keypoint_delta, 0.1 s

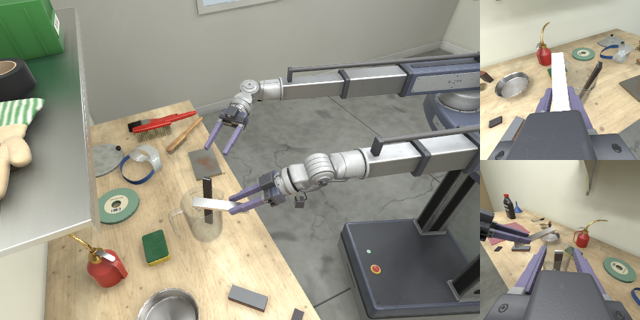R -93 560 644, -43 26 -87, -90 0 44, 52. L -44 616 479, -87 49 -3, -3 0 100, 30. Camera 801, -3 69 73, 100 5 0

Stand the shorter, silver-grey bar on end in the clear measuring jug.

R500500500 L479485509487465493481465552
